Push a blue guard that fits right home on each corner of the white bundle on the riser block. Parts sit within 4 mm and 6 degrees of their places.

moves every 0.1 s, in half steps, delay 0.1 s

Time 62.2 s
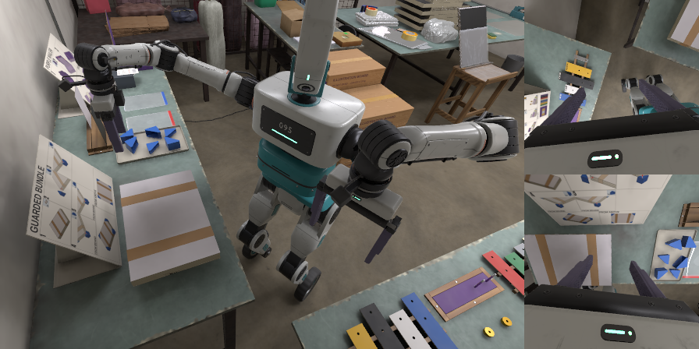C545 R397655437500600499478501598088e426613502 L553638338500600500424500565128e622585365

R435514581502516500500
R442516584500516502500
R446518588500518502500e507512544
R450520590500518502500
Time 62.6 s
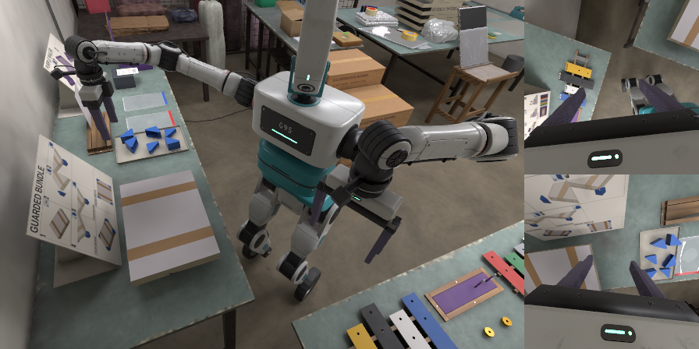C545 R383658455501600500492501600088e426617511 L553638338500600500424500565128e622585365

R454522591502518502500
R458526593502518500500
R464528595500516500500
R468530594500516500500
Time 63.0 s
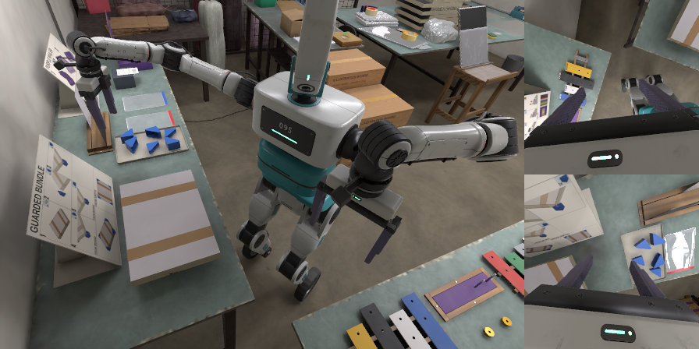C545 R373663476500600500506500600088e428621520 L553638338500600500424500565128e622585365

R470534594502518502500
R472538594502518502500
R476544594500516500500
R480550592500516500500
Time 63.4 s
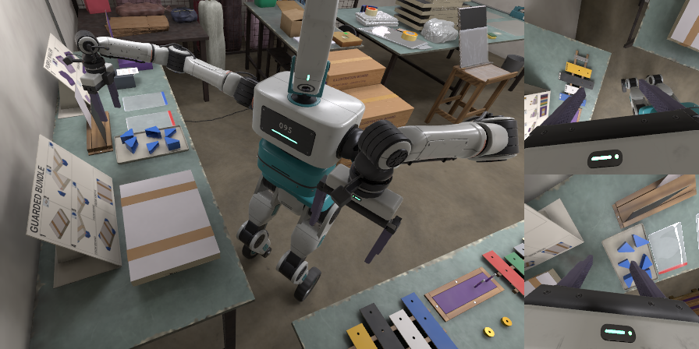C545 R366671497500600500519500598088e431627528 L553638338500600500424500565128e622585365

R486558585502518502500
R487564579502518502500
R489576567500518500500
R492586555500516500500
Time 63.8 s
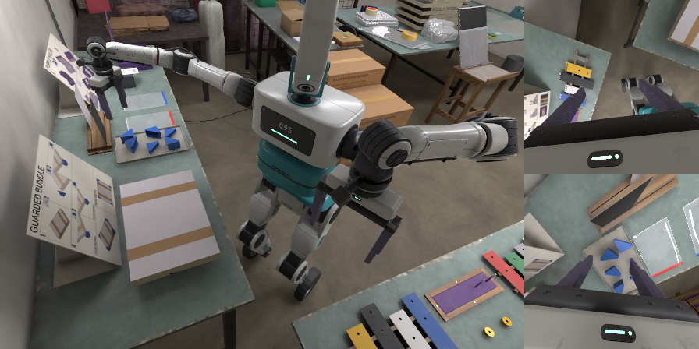C545 R363684517500600500532500595088e434633535 L553638338500600500424500565128e622585365

R496590534500512502500
R499588516500510502500
R498574504500506500500
R498554500
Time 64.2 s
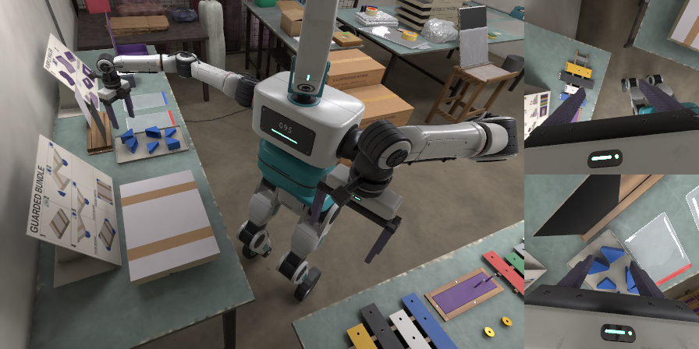C545 R362704525500600500541500591088e436637538 L553638338500600500424500565128e622585365

R500528500
R500508500
hold
hold
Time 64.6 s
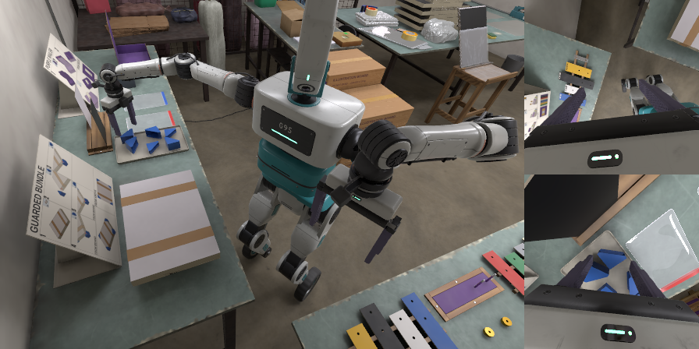C545 R362712525500600500542500591088e436637537 L553638338500600500424500565128e621585365

hold
hold
hold
R500498498
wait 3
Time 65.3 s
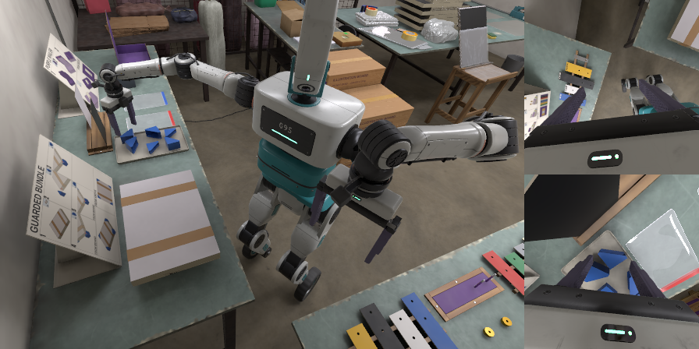C545 R362711525500600500542500591088e436637537 L553638338500600500424500565128e621585365

R500518500
R502536502
R502542502
R500542500
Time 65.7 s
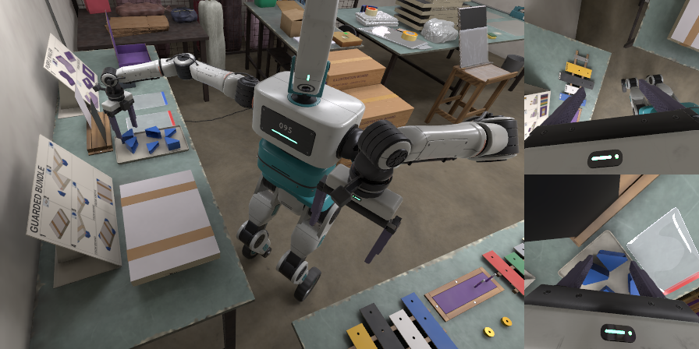C545 R362716525500600500542500591088e435638537 L553638338500600500424500565128e621585365

R500534500
R500524500
hold
R500502500
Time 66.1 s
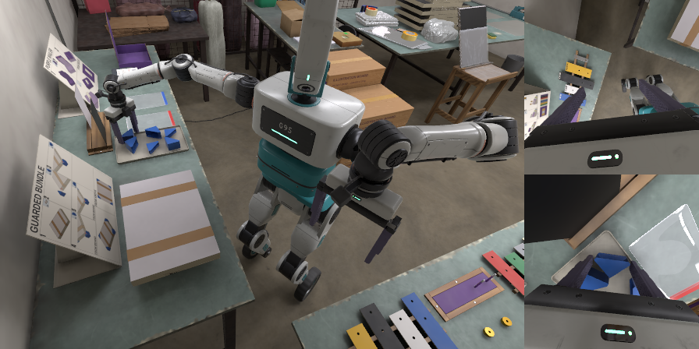C545 R362723525500600500542500591088e434638536 L553638338500600500424500565128e621585365

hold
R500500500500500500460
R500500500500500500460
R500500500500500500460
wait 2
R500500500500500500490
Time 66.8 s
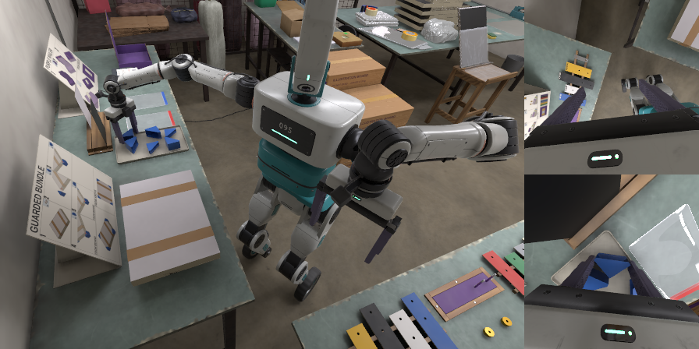C545 R362723525500600500542500591077e434638536 L553638338500600500424500565128e621585365

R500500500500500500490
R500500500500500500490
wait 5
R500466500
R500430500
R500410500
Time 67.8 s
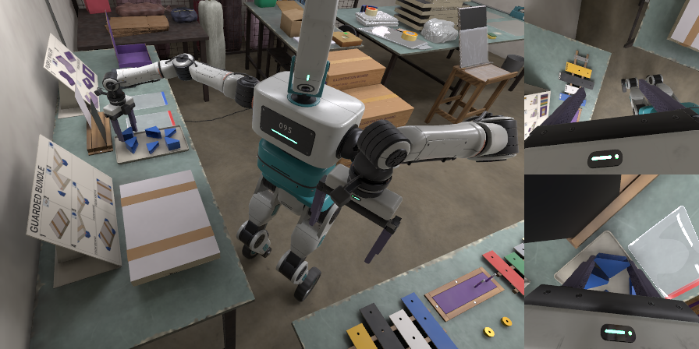C545 R362718525500600500542500591077e435638536 L553638338500600500424500565128e621585365

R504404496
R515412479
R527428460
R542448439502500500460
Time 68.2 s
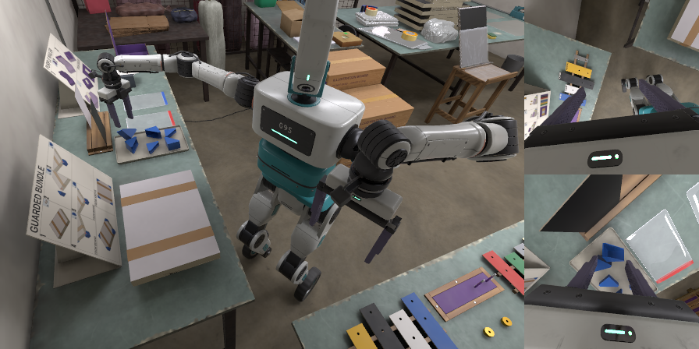C545 R364698522500600499542501591067e437637539 L553638338500600500424500565128e621585365

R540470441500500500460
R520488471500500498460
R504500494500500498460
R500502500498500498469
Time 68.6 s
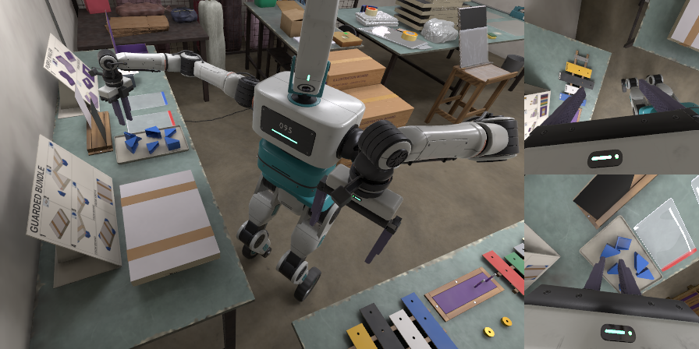C545 R370692513499600501542500591026e439637541 L553638338500600500424500565128e621585365

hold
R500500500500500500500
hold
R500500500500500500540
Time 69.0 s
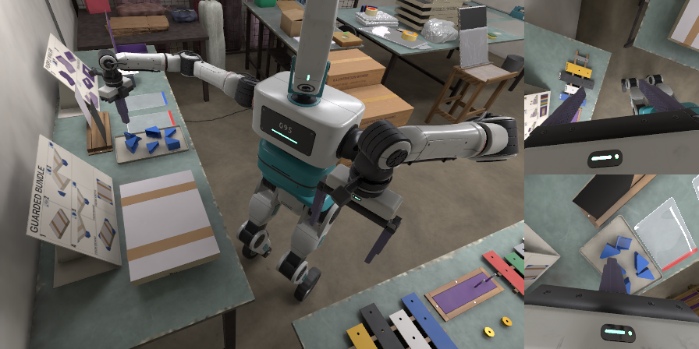C545 R370692513500600500542500591000e439637541 L553638338500600500424500565128e621585365

R496500504500512500540
R493500511500528500540
R491500513500534500540
R491502513500536500540
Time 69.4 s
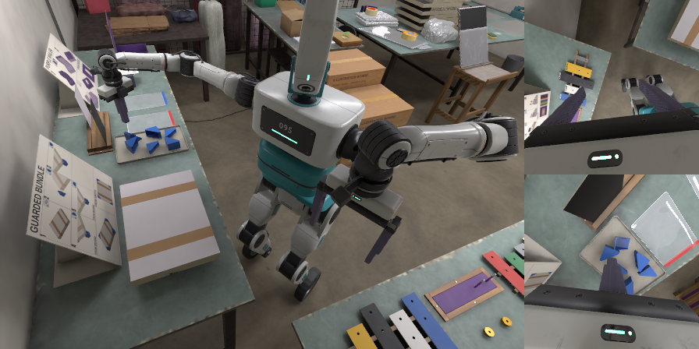C545 R369692514500600500554500584000e438637541 L553638338500600500424500565128e621585365

R491504513500536500540
R491504513500536500540
R493506513500536500540
R493510511500536500527
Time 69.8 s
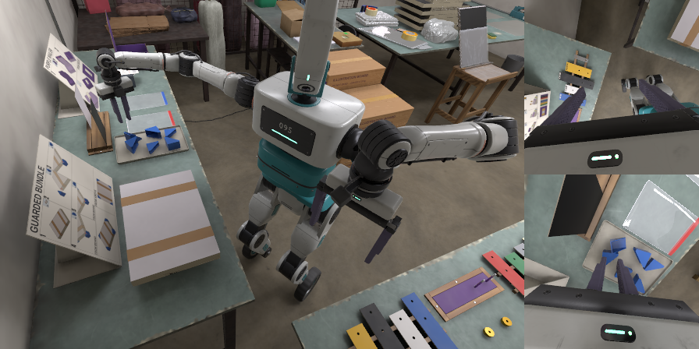C545 R367693517500600500576500566036e438637540 L553638338500600500424500565128e622585365

R493512511500534500500
R495512508500534500500
R494512506500536500500
R496514506500536500500
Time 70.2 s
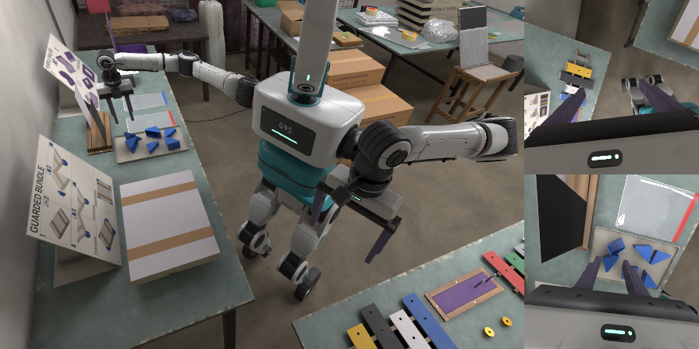C545 R366696519500600500591500542052e438637540 L553638338500600500424500565128e622585365

R496514506500536500500
R496516506500536500500
R496516502500534500500
R498516502500534500500
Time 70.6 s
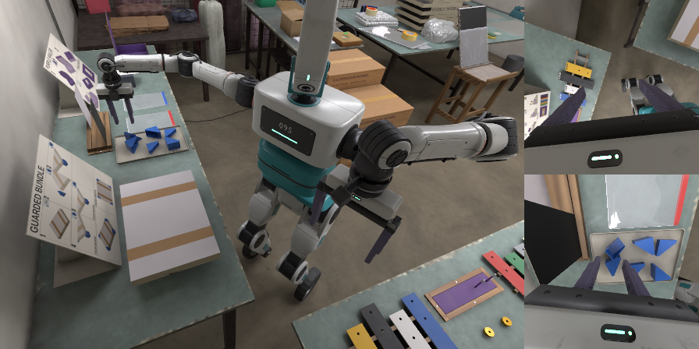C545 R365699521500600500599500515052e437637540 L553638338500600500424500565128e622585365

R498516502500536502500
R498516502500536500500
R500514502500534500500
R498514502500534500500
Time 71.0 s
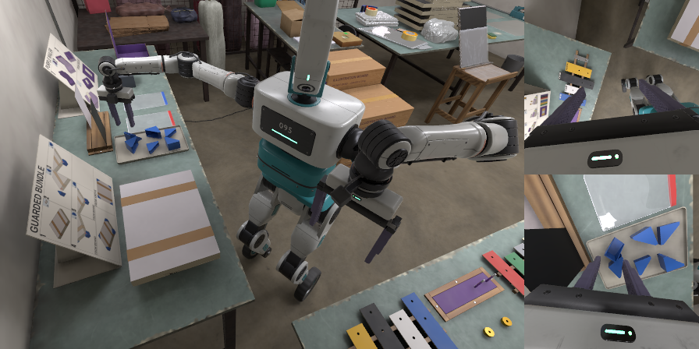C545 R365703521500600500599500488052e437637540 L553638338500600500424500565128e621585365

R498516502500536500500
R500516500500536500500
R500516500500534500500
R500516500500534500500
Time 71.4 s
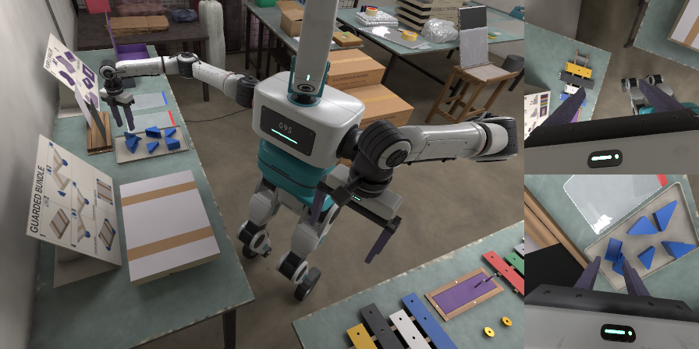C545 R364706521500600500592500461052e437637540 L553638338500600500424500565128e622585365

R500510500500524500500
hold
hold
R500512502
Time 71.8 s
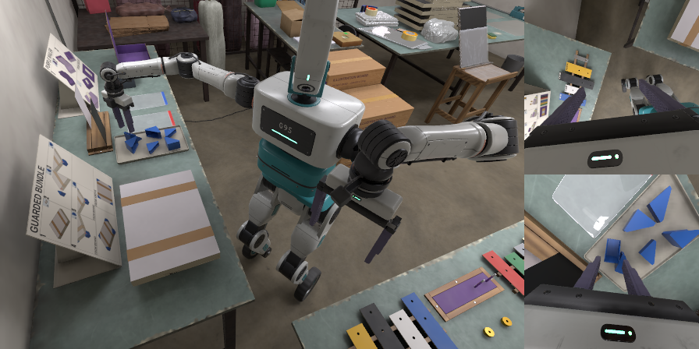C545 R364708521500600500586500449052e437638539 L553638338500600500424500565128e621585365

R502526502500498500500
R502532502
R500530502
R500524500
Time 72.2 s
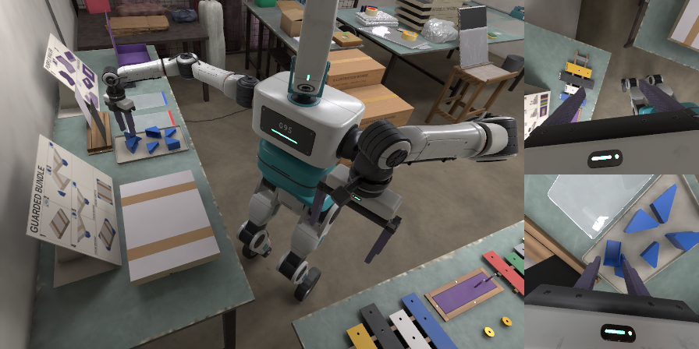C545 R365713522500600500586500449052e437638540 L553638338500600500424500565128e621585365

R500518498
hold
R500502500
R500500500500500502460
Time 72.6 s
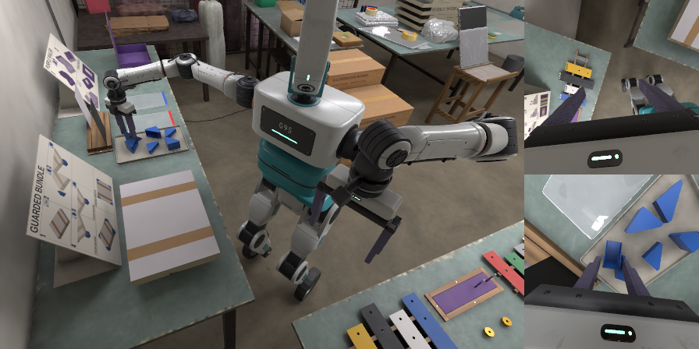C545 R365716521500600500586500449052e437638539 L553638338500600500424500565128e621585365

R500500500500500500460
R500500500500500500460
R500500500
hold
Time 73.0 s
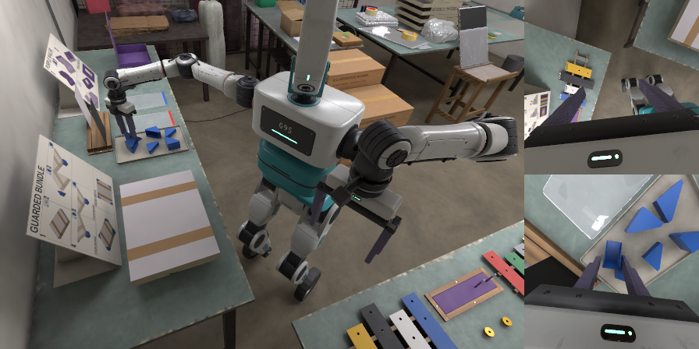C545 R365717521500600500586500449042e437638539 L553638338500600500424500565128e621585365

R500500500500500500490
R500500500500500500490
R500500500500500500490
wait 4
R500464500
R500428500500498500500
R502408498500492500500
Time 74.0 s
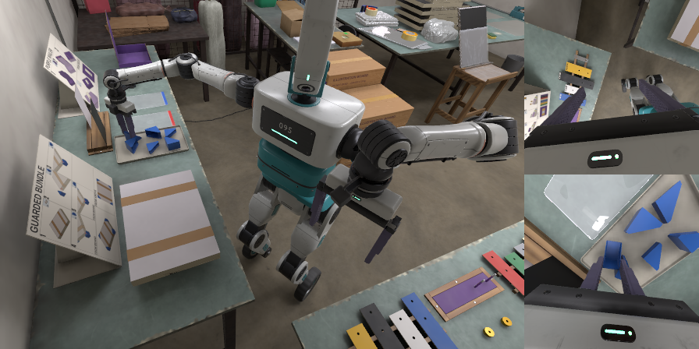C545 R365713521500600500586500449039e438638540 L553638338500600500424500565128e621585365

R502400494500486498500
R505402480502478498500
R507412459502470500500
R512426435500464500500
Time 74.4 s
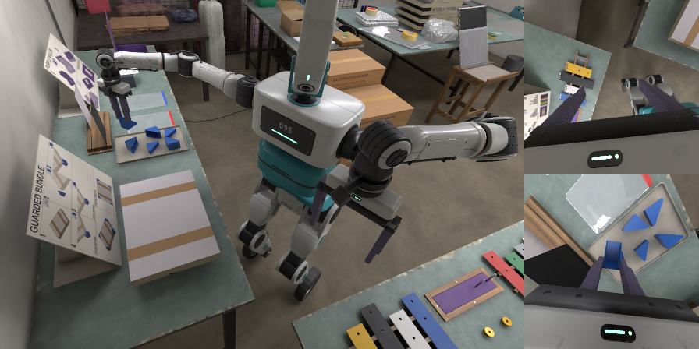C545 R365692519500600500591500459039e437636539 L553638338500600500424500565128e621585365

R518444419500464498500
R522462408500464500500
R525474404500464502500
R530484406501466508500
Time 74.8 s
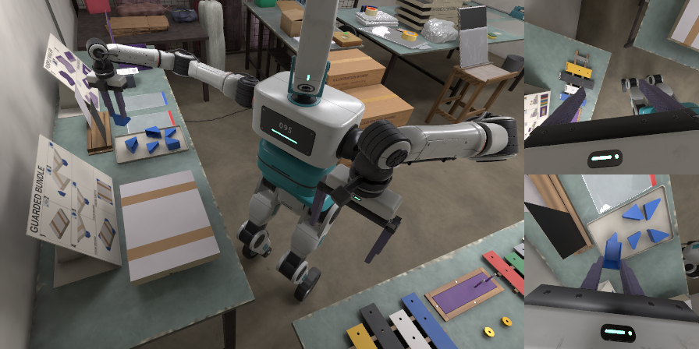C545 R369679502499600500599501485039e433634534 L553638338500600500424500565128e621585365

R534492409499468514500
R538496413497470516500
R538498415495468516500
R540500415495468516500
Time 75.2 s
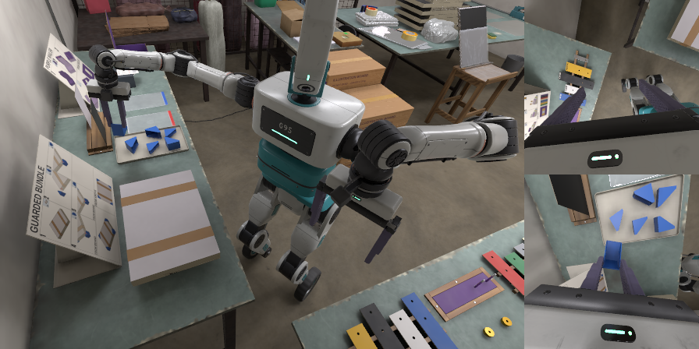C545 R376676482489599500599511511039e433634533 L553638338500600500424500565128e621585365

R542500417495468516500
R543498419493468515500
R545498421491468515500e500494496
R547500423491468515500e500494496
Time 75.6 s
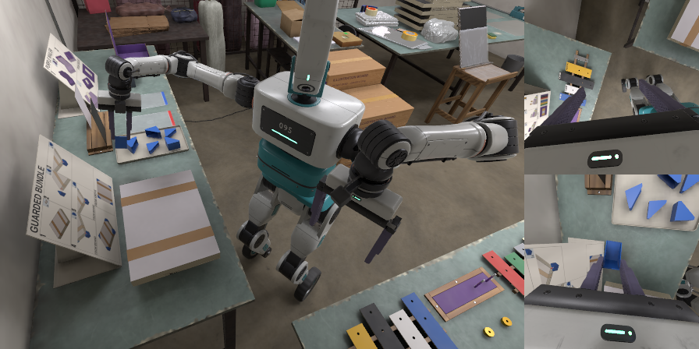C545 R385676463477597492591524534039e432634532 L553638338500600500424500565128e621585365

R547500425491468515500e498496494
R547500425489468515500
R549500426489468513500
R553502430489468513500
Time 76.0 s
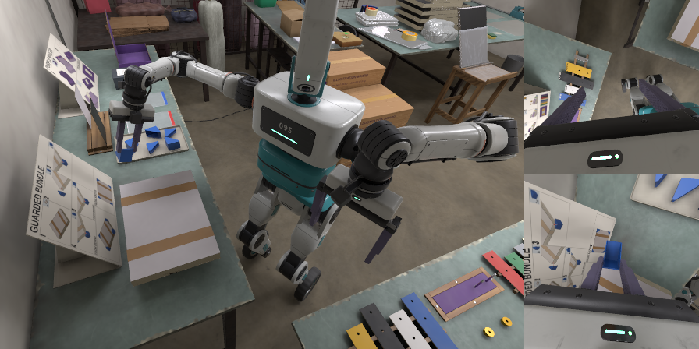C545 R395676446469593479576538553039e432633531 L553638338500600500424500565128e621585365

R553500432487468513500
R554502434487468511500
R554502434485468509500
R556502436485468509500
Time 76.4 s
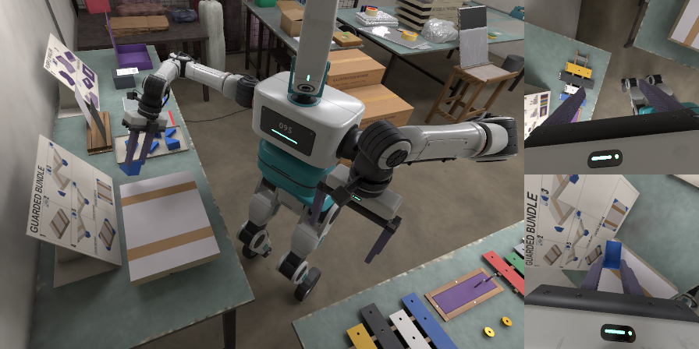C545 R407676430467587463557550566039e431633529 L553638338500600500424500565128e621585365

R556502438485468509500
R558504440485468509500
R558504440482468507500
R558506442482468505500e497498492
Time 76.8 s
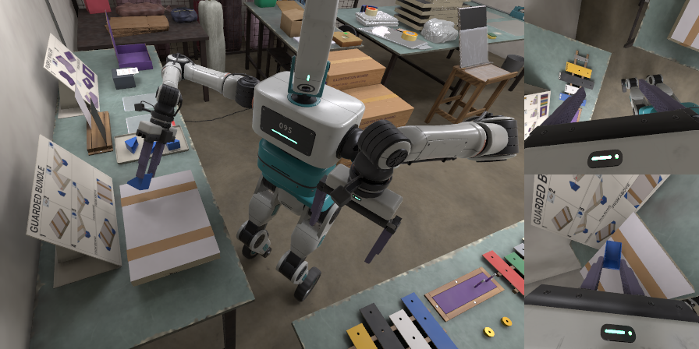C545 R420677416472579446535561571039e429634527 L553638338500600500424500565128e621585365

R558506444482466505500
R558506444482466505500
R558510446482468503500
R561510448482468501500
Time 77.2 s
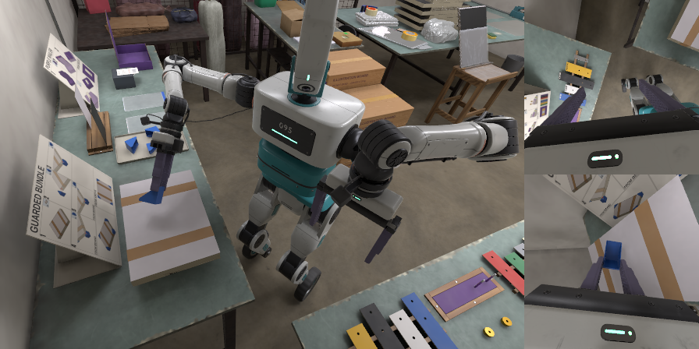C545 R433678403485570430514572568039e428635524 L553638338500600500424500565128e621585365

R561510448482468499500
R559514448480470499500
R557518452480472499500
R538528469478478498500
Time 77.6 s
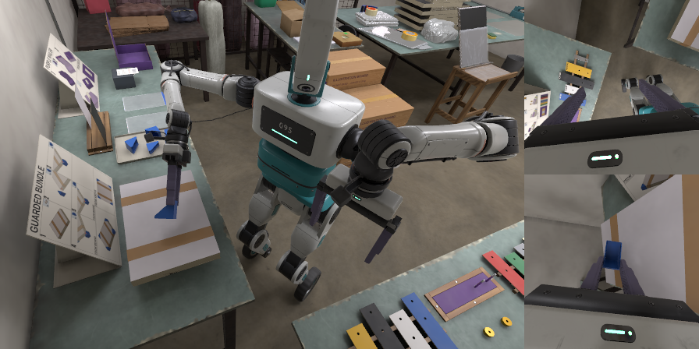C545 R446681391503559419498581559039e426638518 L553638338500600500424500565128e622585365

R519536489480486497500
R506526502488494499500
R500508502
hold
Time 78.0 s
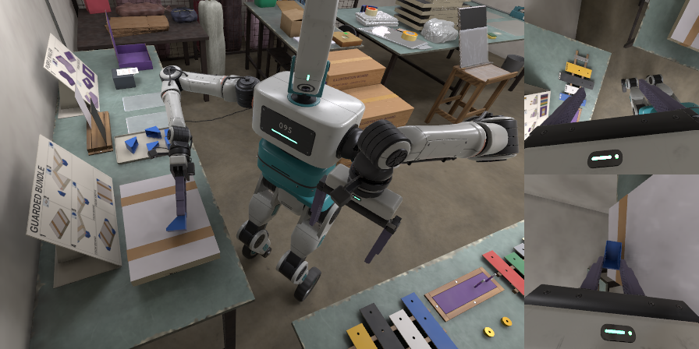C545 R452687387513547413492588547039e426643518 L553638338500600500424500565128e622585365

hold
R500510500
R500520500
R500520500
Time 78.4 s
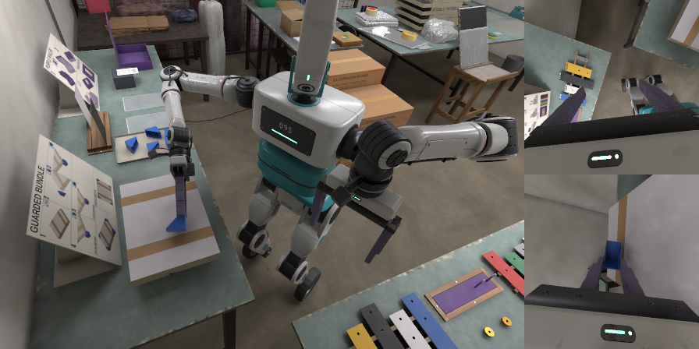C545 R452688387513547413493588547039e426643518 L553638338500600500424500565128e622585365

R500514500500500500510
R500506500500500500507
hold
hold
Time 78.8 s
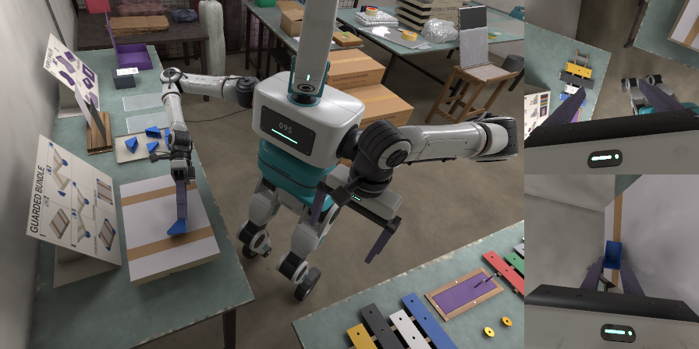C545 R452691387513547413493588547048e426644517 L553638338500600500424500565128e622585365

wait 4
R500500502
hold
hold
hold
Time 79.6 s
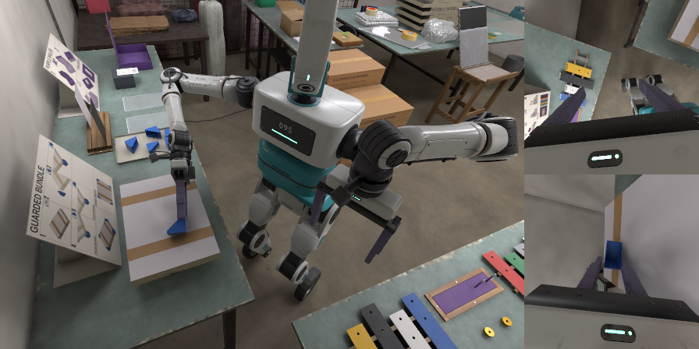C545 R452691387513547413493588547046e426644517 L553638338500600500424500565128e621585365

R499496510
R495490520
R496484528
R494480530502502500500
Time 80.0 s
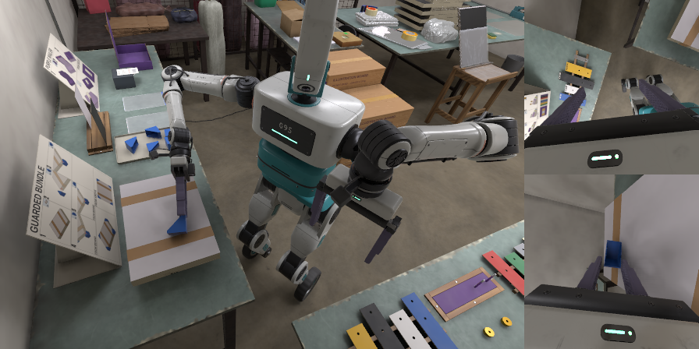C545 R451690390513547413493588547046e427643520 L553638338500600500424500565128e621585365

R495474520512508497500e503476514
R497468508522514494500
R498470502528516492500
R496476502530518494540
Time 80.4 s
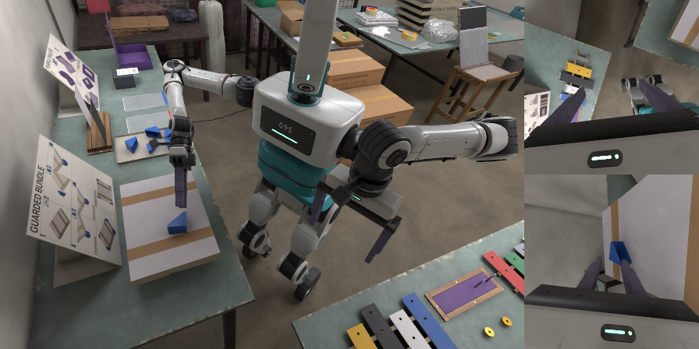C545 R450684394508557418499582557046e428639523 L553638338500600500424500565128e621585365

R496482502528518494540
R498486500528518494540
R498490494528518494540
R497494490528518494538
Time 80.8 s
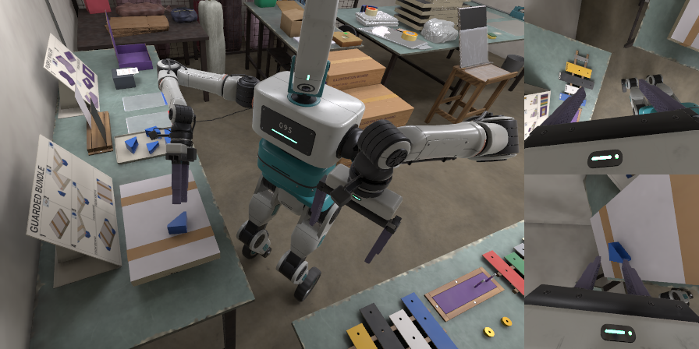C545 R450680394501573432512568573062e424634513 L553638338500600500424500565128e621585365

R497498488528518494500
R499500484528518494500
R499502482528518494500
R499504480526518494500
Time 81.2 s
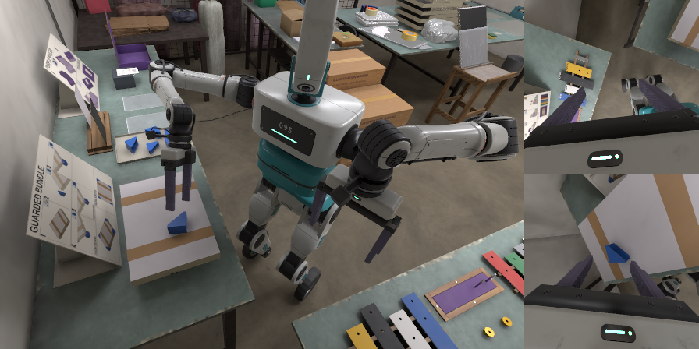C545 R450679391497586449526550583089e422628497 L553638338500600500424500565128e621585365

R499506480526518494500e511472425
R499508482528516494500
R499510482528516494500
R499512484528518494500
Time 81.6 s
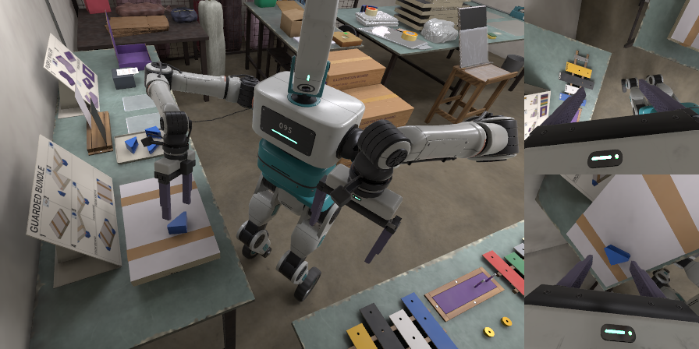C545 R449681387496595469540530587089e424622480 L553638338500600500424500565128e621585365

R499512488526518494500
R501512492526518494500
R502514496528518494500
R502512500526516494500
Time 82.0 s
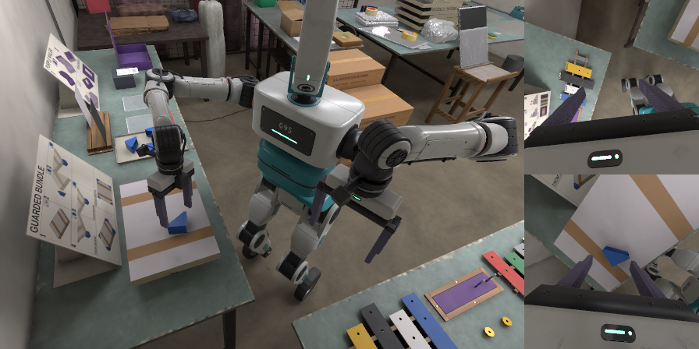C545 R449683385499600491553509584089e429620465 L553638338500600500424500565128e621585365

R502508502514510497500
R500502500
R498500500500500502500
hold
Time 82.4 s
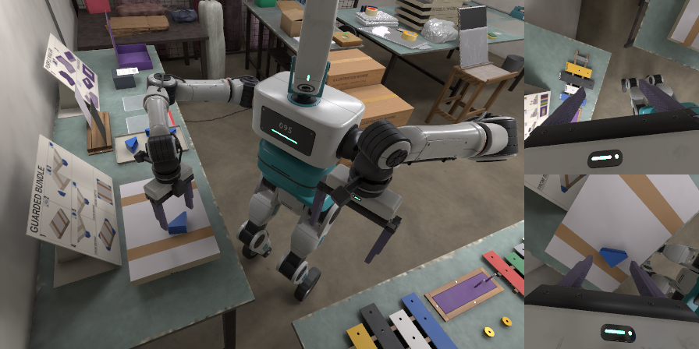C545 R449685385500600500558500581089e432620458 L553638338500600500424500565128e621585365

R500500500
R500508506500502500500
R501516510500504500500
R500522506
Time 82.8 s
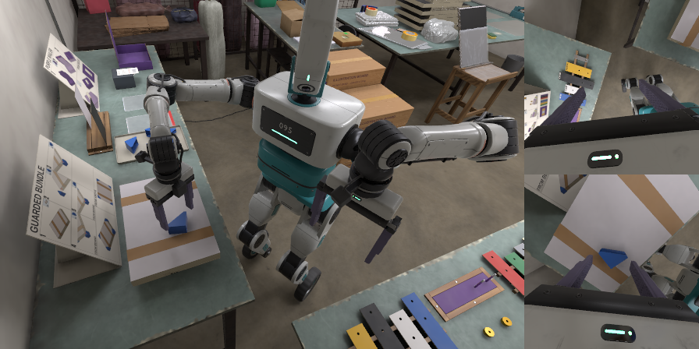C545 R449686386500600500559500581089e432620458 L553638338500600500424500565128e621585365

R500524502
R500532500
R498540500
R498536500
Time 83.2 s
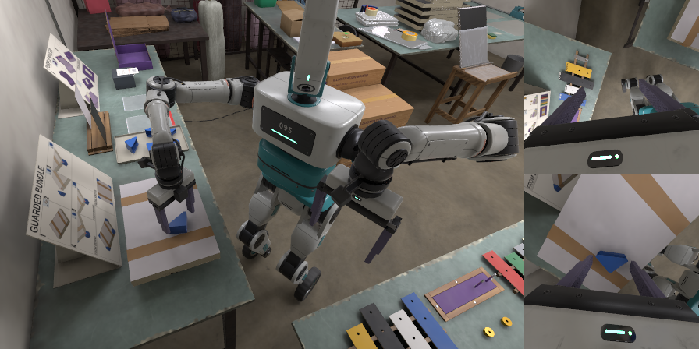C545 R450693386500600500560500580089e431623459 L553638338500600500424500565128e621585365

R500526500
hold
hold
R500500500500500500460
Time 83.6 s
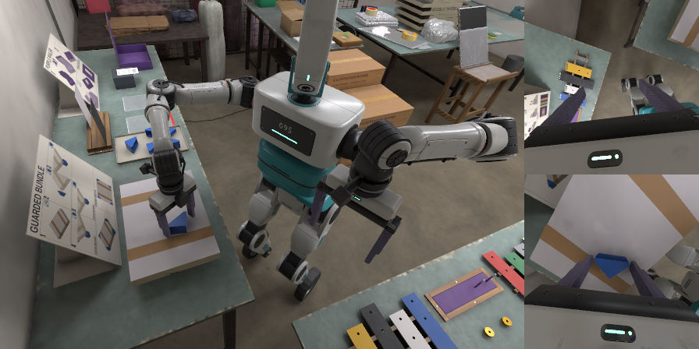C545 R449697386500600500560500580089e430626458 L553638338500600500424500565128e621585365

R500500500500500500460
R500500500500500500460
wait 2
R500500500500500500460
R500500500500500500490
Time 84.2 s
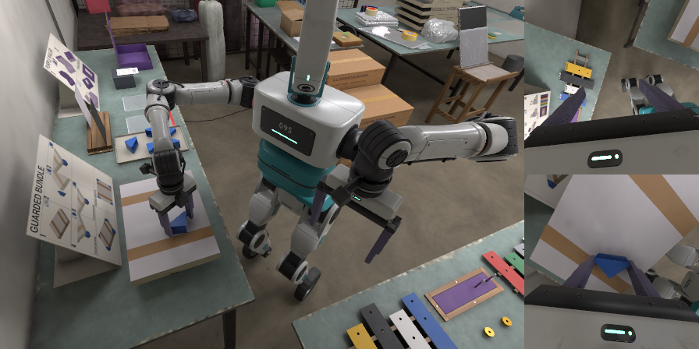C545 R449697386500600500560500580077e430626458 L553638338500600500424500565128e621585365

R500500500500500500490
R500500500500500500490
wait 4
R510478493500498500500
R525458486500494500500
R546456475500490500500
R564466464500488500500e533476454
